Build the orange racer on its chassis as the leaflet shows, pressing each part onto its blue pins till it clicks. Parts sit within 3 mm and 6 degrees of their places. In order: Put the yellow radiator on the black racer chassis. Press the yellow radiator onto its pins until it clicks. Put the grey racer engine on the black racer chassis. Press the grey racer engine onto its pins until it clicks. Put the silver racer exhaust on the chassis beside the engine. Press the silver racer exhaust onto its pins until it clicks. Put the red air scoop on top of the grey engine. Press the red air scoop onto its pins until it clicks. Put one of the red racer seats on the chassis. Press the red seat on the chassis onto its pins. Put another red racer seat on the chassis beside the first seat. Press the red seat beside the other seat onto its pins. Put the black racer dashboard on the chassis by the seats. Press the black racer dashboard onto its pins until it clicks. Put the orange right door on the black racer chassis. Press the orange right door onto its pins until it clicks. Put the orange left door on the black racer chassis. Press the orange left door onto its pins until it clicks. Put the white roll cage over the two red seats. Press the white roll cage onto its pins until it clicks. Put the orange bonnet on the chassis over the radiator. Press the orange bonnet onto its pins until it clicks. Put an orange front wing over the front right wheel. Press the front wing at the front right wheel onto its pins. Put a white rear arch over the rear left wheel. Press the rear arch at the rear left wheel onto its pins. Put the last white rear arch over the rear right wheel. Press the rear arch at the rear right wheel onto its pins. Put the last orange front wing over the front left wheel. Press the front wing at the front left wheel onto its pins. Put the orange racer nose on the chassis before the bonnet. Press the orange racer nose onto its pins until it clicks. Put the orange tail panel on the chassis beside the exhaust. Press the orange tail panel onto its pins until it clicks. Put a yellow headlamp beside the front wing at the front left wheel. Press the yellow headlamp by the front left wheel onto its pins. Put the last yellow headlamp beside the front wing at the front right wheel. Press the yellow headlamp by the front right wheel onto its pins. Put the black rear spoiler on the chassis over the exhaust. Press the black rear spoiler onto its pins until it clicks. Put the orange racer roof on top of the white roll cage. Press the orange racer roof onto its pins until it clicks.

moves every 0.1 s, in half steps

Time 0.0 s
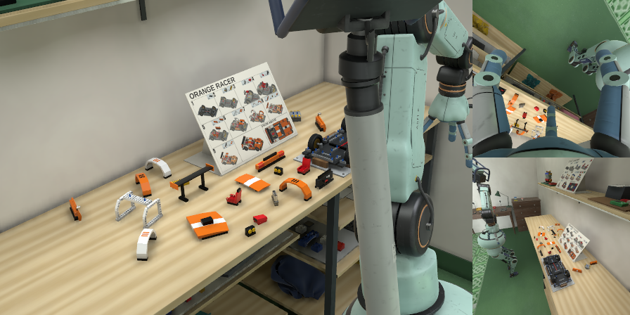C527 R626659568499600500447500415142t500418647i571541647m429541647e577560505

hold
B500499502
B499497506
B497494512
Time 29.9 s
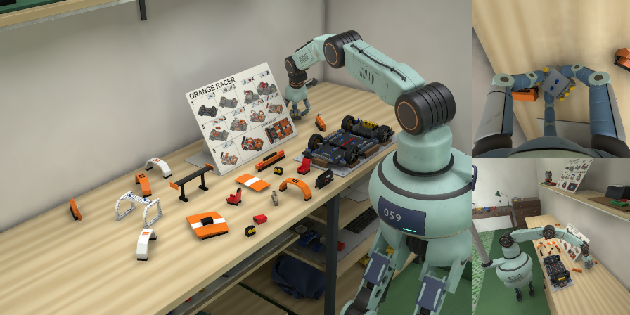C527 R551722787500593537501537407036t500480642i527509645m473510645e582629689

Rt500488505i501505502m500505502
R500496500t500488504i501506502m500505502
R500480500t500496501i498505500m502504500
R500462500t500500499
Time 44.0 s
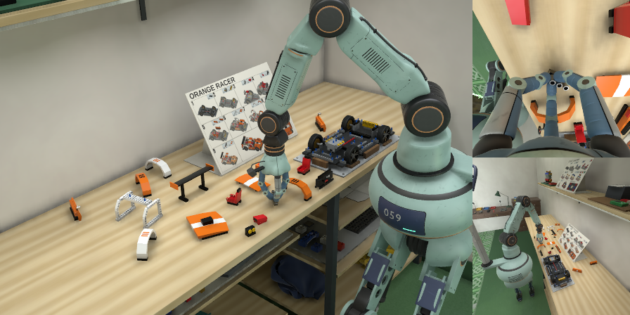C527 R522722622500600499485501599007t500490646i512506646m491506646e558581608

R500480500
R500464500
R502458501t500504498i496498498m505497497
R500462500
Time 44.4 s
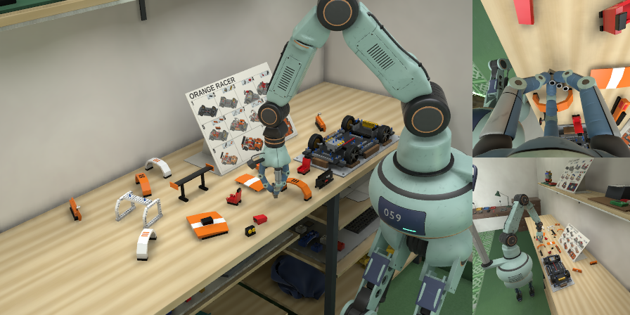C527 R523714622500600499485501599007t500490646i512506646m490506646e563576607

R500478500
R499492502500502500500i495498498
hold
hold
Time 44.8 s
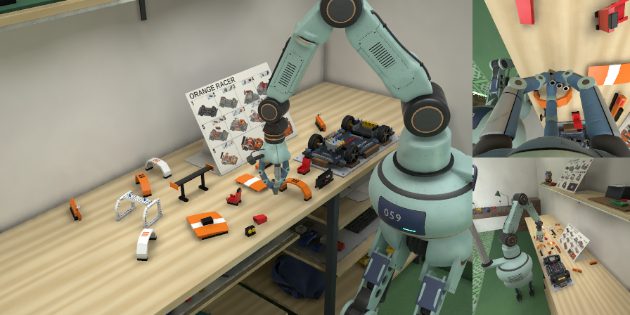C527 R522712622500600499486501599007t500490646i512507646m490506646e565575607

R503474503500504500500
R508452510500512500500
R519458528502530501500
R529476547502548499500
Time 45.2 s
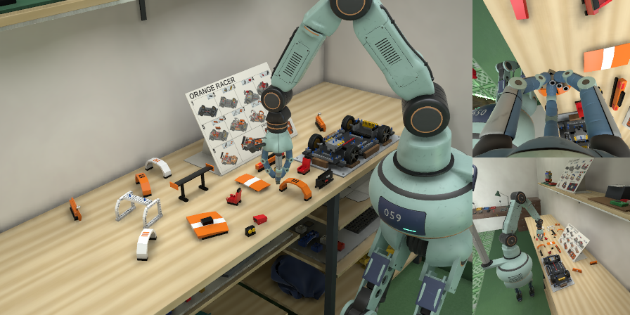C527 R525704627500600500503500600007t500490646i512507646m490506646e571570607

R534490557501558498500
R538498560501564498500
R541500561502566499500
R540500559502564499500i494497497m505495497
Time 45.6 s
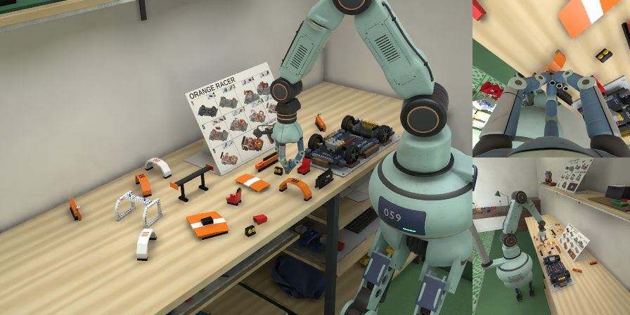C527 R533703638501600500544500590007t500490646i512507646m490506646e574568613

R539500561502564501500t500505498i493496497m506495497
R539502561502564499500
R538500560504564499500
R538500560504564499500m507495496
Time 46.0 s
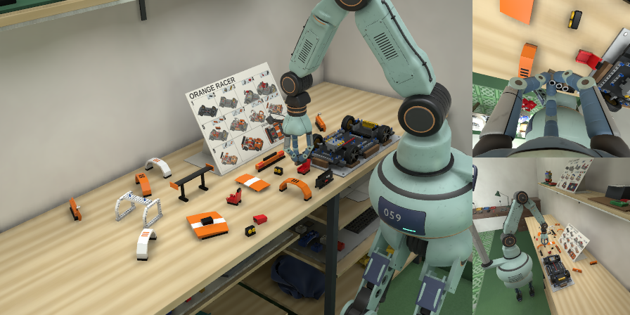C527 R542703653501600501585498553007t500490647i511506646m490506647e577568619

R539500561502564499500i493497496
R539502561502564499500
R539500562504564501500
R539500561504564501500
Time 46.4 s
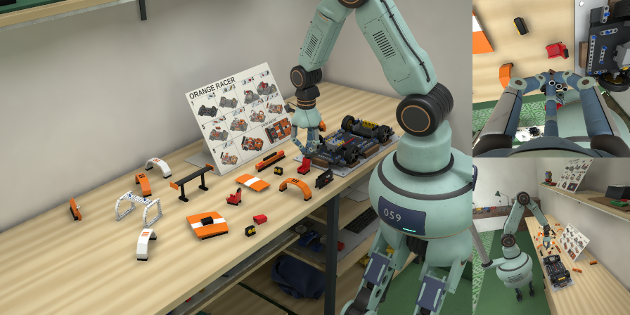C527 R551703667502600502600498506007t500490647i511506646m490505647e579568627

R540500559504564499500
R538500560504564499500
R537500562504564501500
R538500560504564501500
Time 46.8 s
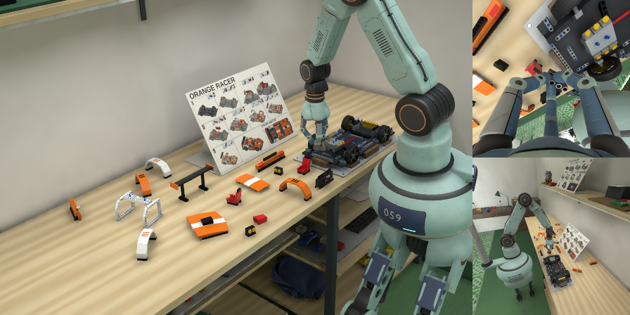C527 R560704681502600502591499458007t500490647i511506646m490505647e582568635

R537502556502560499500
R532506550502552499500
R520520532502534501500
R510532517502520501500i495497498m506497497
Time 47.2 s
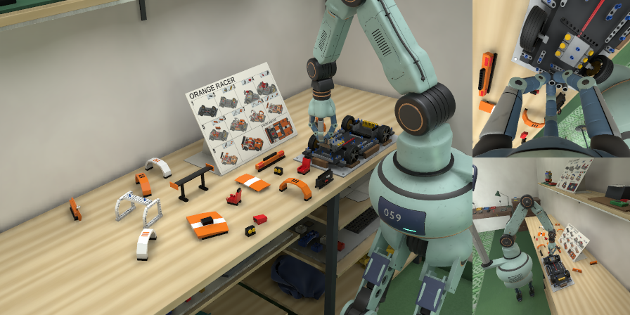C527 R566707690503600502572500431007t500490647i511506646m490505647e584571642

R504524507t500504498i496498498m505497497
hold
hold
hold
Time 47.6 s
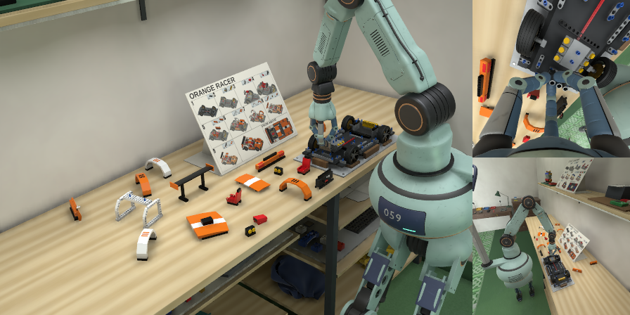C527 R566709690503600503571500429007t500490647i512507646m490506647e583572645

R501508498501500502500
R503514497501498504500
R502516499
R502514501
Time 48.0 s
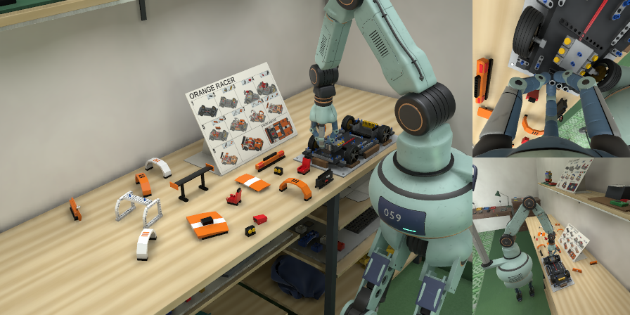C527 R567711690501600503571501430007t500490647i512507646m490506646e582573646

R500508500
hold
hold
Rt500503499i497498498m504498498
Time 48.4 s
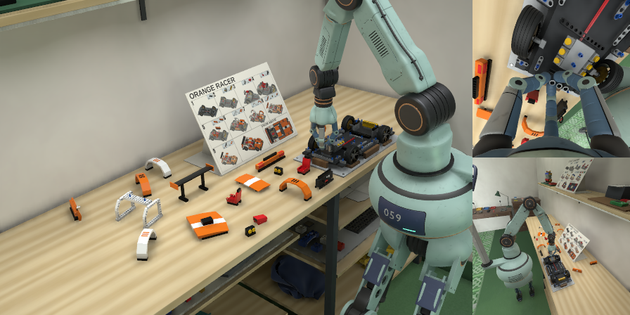C527 R567712690501600503571501430007t500490647i512507646m490506646e582574647

Rt500501500i499499500m501499500
Rt500499500i501501500m499500500
Rt500497500i503502500m497501500
Rt500495500i504503500m496502500
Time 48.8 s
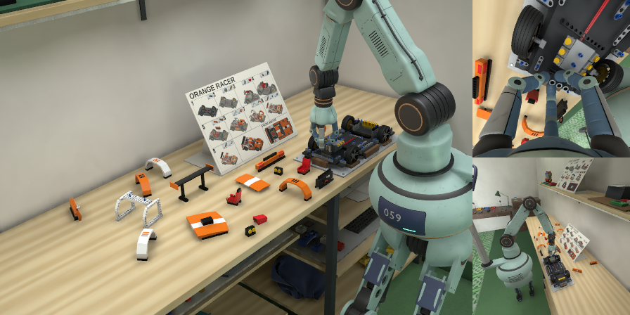C527 R567712690501600503571501430012t500488647i514508646m488507647e582574647

Rm496502500
Rt500496500i501500500
hold
hold
hold
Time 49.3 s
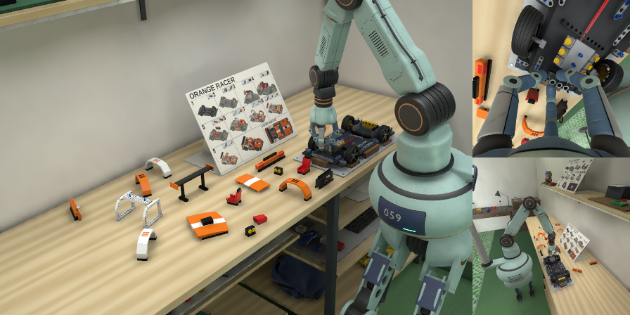C527 R567712690501600503571501430019t500483647i516509646m485509647e582574647

R500482500
R502468499499498502500t500494500i504503500m496503500
R513470497498488506500t500482500i514509500m485509500
R525480499496478507500t500472500i524514500m476514500
